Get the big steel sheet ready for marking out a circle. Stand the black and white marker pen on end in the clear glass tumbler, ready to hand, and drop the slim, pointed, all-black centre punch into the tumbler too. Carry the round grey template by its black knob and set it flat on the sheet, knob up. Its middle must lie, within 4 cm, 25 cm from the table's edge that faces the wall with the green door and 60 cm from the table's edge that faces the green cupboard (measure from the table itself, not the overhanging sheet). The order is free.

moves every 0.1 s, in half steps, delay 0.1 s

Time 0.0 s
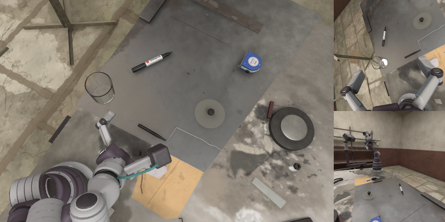C573 R489615273517572568573537443092e452601216

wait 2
R503500501498498497500
R506498501495494489500
R508496502492490479500
R512494504488486470500
R516492507483482461500
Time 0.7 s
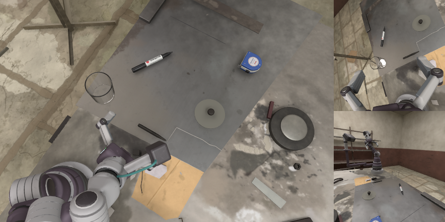C573 R490615273518572567576532444092e451600217

R521490508478476453500
R524488509472470442500
R528486511466464434500e486480527
R530486514459458429500e486478530
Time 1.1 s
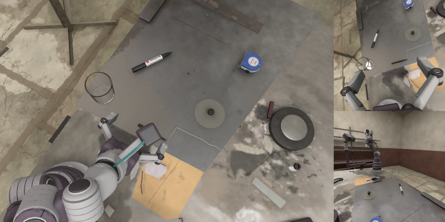C573 R493613275528574561587506451092e449598220

R534484517451452424500e485476537
R538484519442448421500e482474544
R540482523433442417500e481474549
R540482527424438415500e481476554
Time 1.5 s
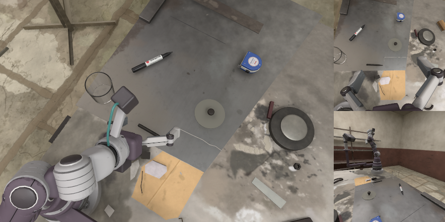C573 R498611277545574551589461479092e446594226

R540484531415432416500
R543488535406428417500
R544492541397426420500
R544498545389424423500
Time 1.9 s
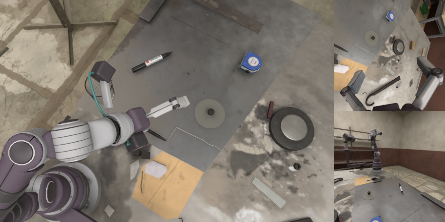C573 R505609281562569537560428534092e444590235

R545504550381422425500
R547512553374420429500
R548520555369418435500
R549530557365418440500
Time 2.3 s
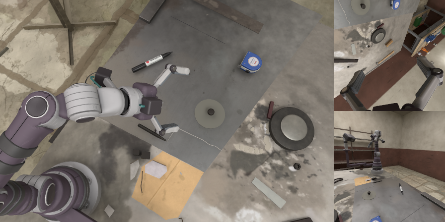C573 R512609289576560525506456589092e443588247

R547542558360418445500
R547554558359418450500
R546564556360420455500e523526572
R545576550361422461500e528532568
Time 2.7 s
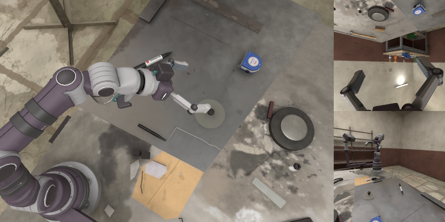C573 R520615298584552518461533586092e445590260

R544586545364422466500e532536563
R541594540369424470500e533540557
R537600534373424473500e534542552
R533606527379426476500e534544547
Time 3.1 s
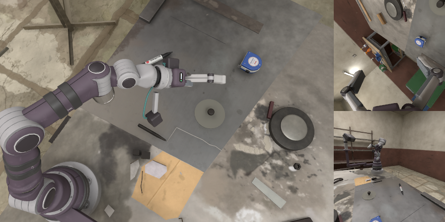C573 R528628306586548516449584517092e450596270

R529610520384430480500e535546542
R525610513391432483500e535548537
R521608508400436486500e533548531
R515606502408438488500e532546525
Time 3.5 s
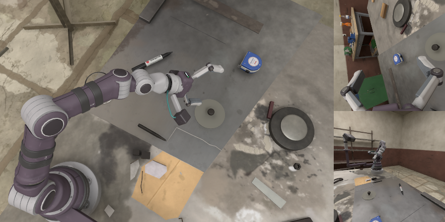C573 R533645309585550518467576444092e455603278

R512600497417442490500e530544522
R507596493425446492500e527542517
R505588492435450493500e525540513
R501578490443456495500e522536510
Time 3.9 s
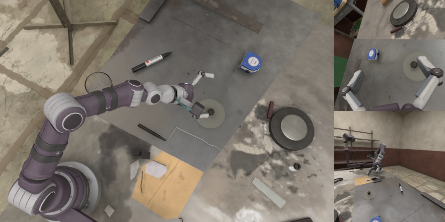C573 R535661309581555520496540408092e460611281

R499568491451462497500e519530507
R499558491458468497500e517526504
R499548491468474498500
R499536491476480499500
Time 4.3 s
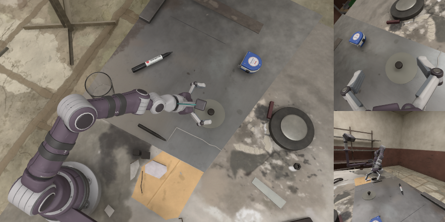C573 R535673308578560521518512402092e463616283

R499526494484486501500
hold
R500506500496496500500
R500502500
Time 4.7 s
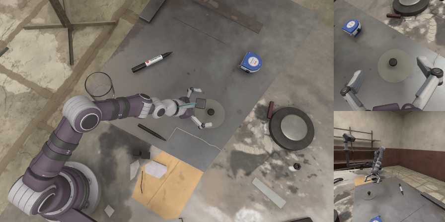C573 R535678307576562522527501404092e465619283

hold
hold
R511524503500500500465
R525548506500500500460
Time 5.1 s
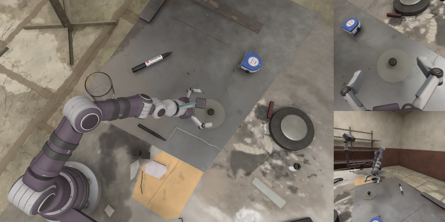C573 R535678307575562522528500404092e465619283

R533566508500500500460
R534570510500500500460
R529562508502500499465
R523550507
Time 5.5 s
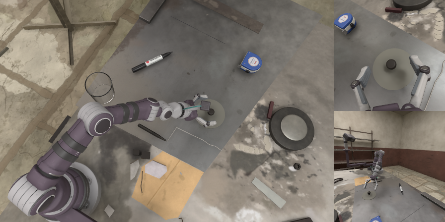C573 R540688308575562522528500404068e469628283

R514532503
R507516500500500500500
hold
R500502500500500500460
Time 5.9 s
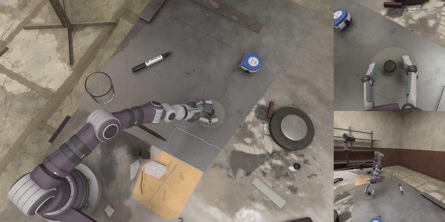C573 R542693309576562522528500404046e471636282

R500500500500500500460
R500500500500500500460
R500500500500500500464
hold
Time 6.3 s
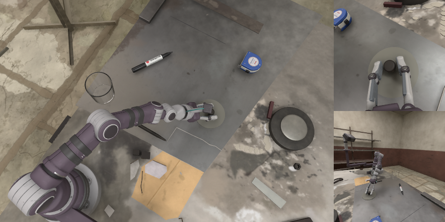C573 R542693309576562522528500404023e471636282

hold
hold
hold
hold
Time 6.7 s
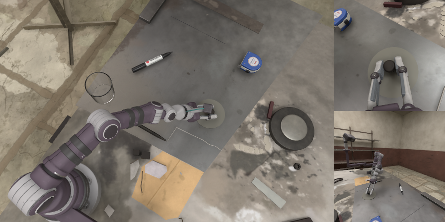C573 R542693309576562522528500404020e471636282

hold
R491482501500498500500
R476462503500492500500
R443448507500484500500
R409448509500476500500
R379462513500470500500e437408513
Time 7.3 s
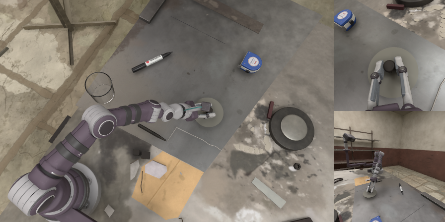C573 R539689309575562525531500405020e469630283

R363480514500466500500
R361500515500470500500
R369516512498474501500
R391530510
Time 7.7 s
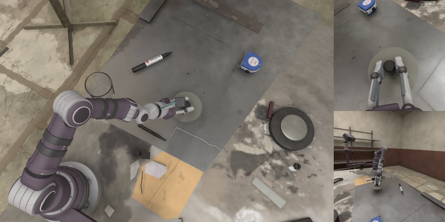C573 R519684312570561537546500411020e459617286

R415538507
R444542504500496500500
R466538502
R482526502
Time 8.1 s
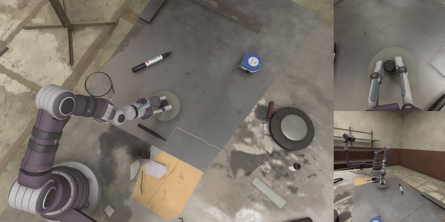C573 R504690313567562541552500415020e452618289

R492516502500500500525
hold
R500502500
hold
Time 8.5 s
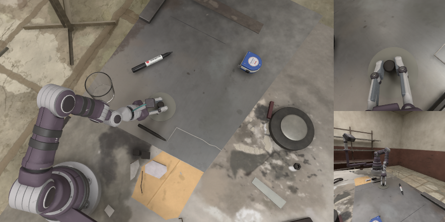C573 R502693314567561541553500415022e451621290

hold
hold
hold
hold
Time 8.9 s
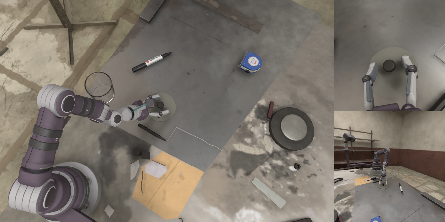C573 R502693313567562541552500415045e451621290

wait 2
R496474498
R490450495501504502500
R485430491498522504500
R479430485497544507500
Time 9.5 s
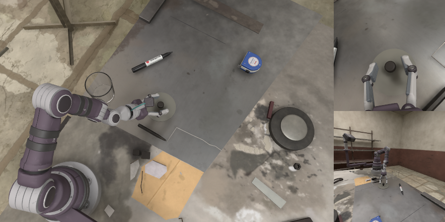C573 R501689313567562540551500414045e450618290

R472438482496562509500
R466450476497574511500
R460462473497580511500
R454470472498582513500
